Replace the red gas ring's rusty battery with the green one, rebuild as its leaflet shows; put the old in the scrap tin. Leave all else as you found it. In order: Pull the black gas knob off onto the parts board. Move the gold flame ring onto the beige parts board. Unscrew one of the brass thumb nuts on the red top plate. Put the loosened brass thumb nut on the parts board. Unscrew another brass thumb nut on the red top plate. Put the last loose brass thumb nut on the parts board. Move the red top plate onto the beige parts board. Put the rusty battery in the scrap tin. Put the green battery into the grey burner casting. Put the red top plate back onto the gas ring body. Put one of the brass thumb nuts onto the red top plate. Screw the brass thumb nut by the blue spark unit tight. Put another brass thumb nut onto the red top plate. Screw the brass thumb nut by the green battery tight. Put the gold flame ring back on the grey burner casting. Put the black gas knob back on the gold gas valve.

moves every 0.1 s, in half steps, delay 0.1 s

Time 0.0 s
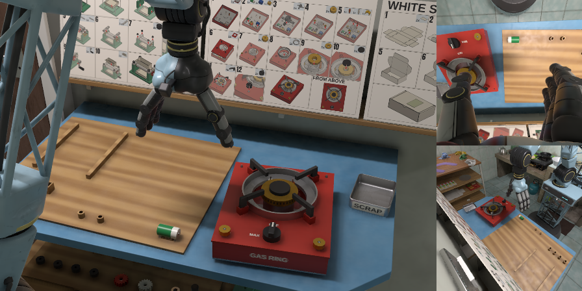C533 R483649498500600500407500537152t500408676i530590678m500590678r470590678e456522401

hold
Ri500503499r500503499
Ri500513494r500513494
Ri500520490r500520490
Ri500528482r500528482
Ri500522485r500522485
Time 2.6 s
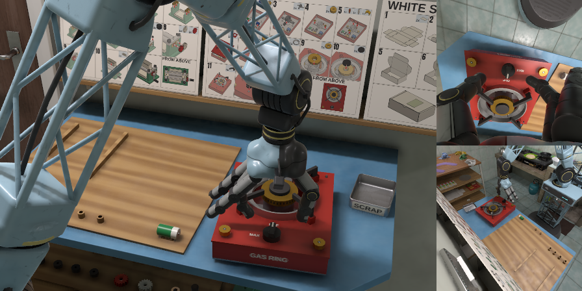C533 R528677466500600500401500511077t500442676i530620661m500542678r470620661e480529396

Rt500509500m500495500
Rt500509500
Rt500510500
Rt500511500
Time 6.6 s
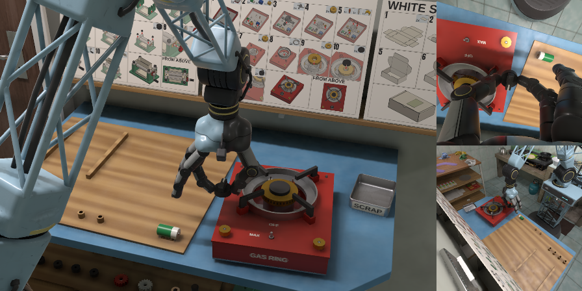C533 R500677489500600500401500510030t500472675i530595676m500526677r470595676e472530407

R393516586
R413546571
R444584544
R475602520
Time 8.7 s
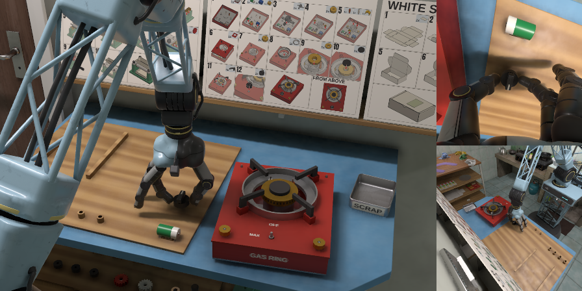C533 R479697506500600501401500510037t500469676i530596675m500529678r470596676e471542431

R520392499500502500500t500496500i500519489m500504500r500517490
R542402498t500495500i500517489m500505500r500515490
R580436495498504500500t500491500i500513490m500509500r500513490
R612472490498506500500t500489500i500508493m500511500r500510492
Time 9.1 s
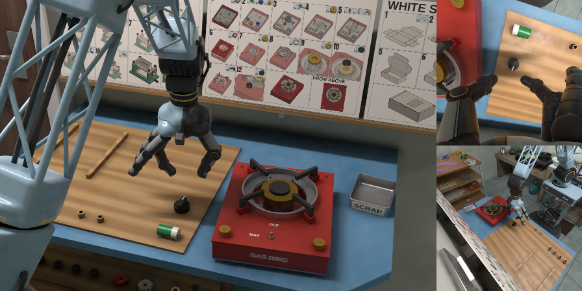C533 R484677505500600501401500511049t500463676i530618662m500536678r470615664e468534420

R632492488498508500500t500488500i500503497m500512500r500507494
R636494487500508500500t500487500i500503497m500512500
R636492487500508500500t500487500i500503497m500512500
R632494489500508500500t500487500m500512500
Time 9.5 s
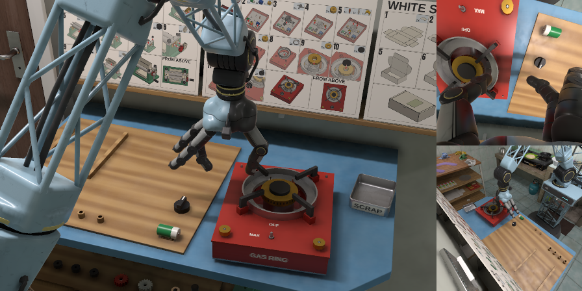C533 R510675503500600500401500516076t500450676i530619662m500549678r470624657e477536416

R618496489500506500500i500503497
R596498491502504498500t500494500i500503497
R566510493502504498500
R536518497i500505496
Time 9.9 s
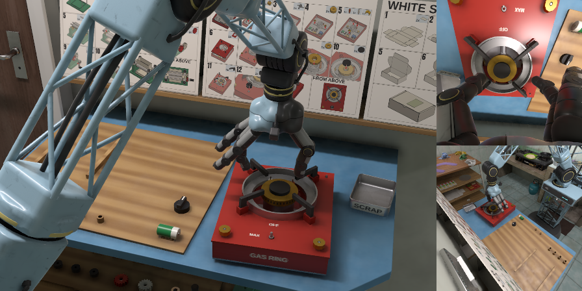C533 R532674501499600501402499520096t500439676i530616664m500559678r470624657e487541415

R514516500
hold
Ri500505496
R500500500i500505496
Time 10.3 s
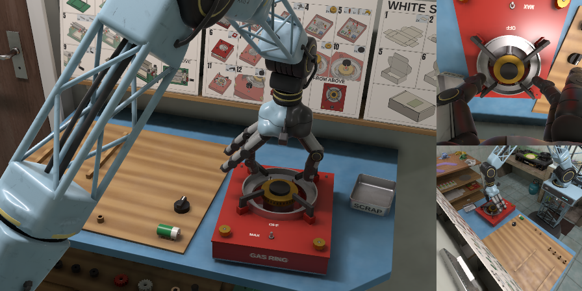C533 R535676501500600501402500520097t500439676i530621660m500559678r470624657e490543416

hold
hold
R500502500i500502498
R500514500
R500528500
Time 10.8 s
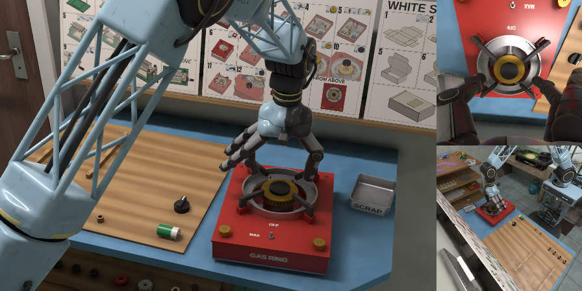C533 R536677501500600501402500520097t500439676i530623659m500559678r470624657e490544416

R498542498
R498548498
R500546500
R500534500t500502500i500502498m500498500
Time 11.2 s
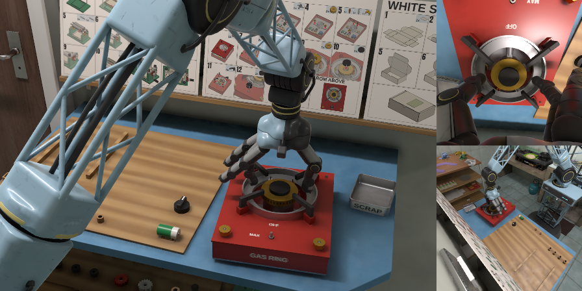C533 R536685501500600501402500521097t500439676i530623659m500559678r470624657e492546419

R500520500t500505500m500494500
Rt500508500m500491500
Rt500510500m500495500
Rt500508500m500495500
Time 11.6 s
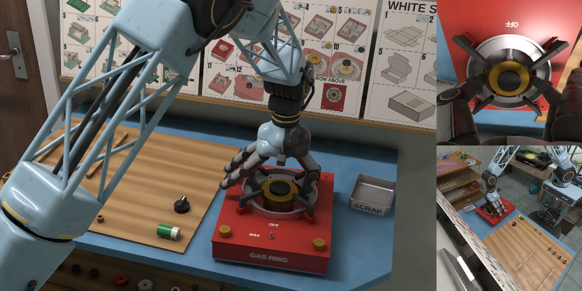C533 R536689501500600501402500521084t500445676i530622659m500552678r470624657e494548420

Rt500496500m500498500
Rt500501500i500501499m500490500r500497503
Rt500506500i500497502m500481498r500494505
Rt500512499i500493506m500476496r500493506
Ri500492506m500479497r500492506
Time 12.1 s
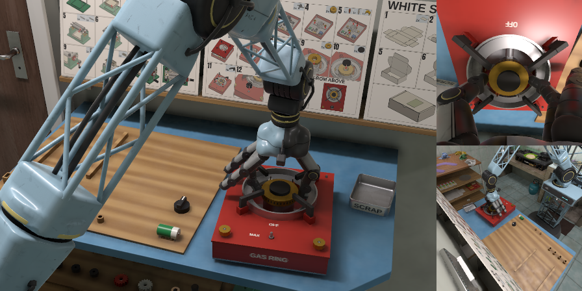C533 R535689501500600501402500520080t500445676i530620661m500548678r470622659e494548420

Rt500517498i500494504m500476496r500492506
Ri500495503r500492506
R500488500i500493504r500492505
R500468500i500492505r500492505
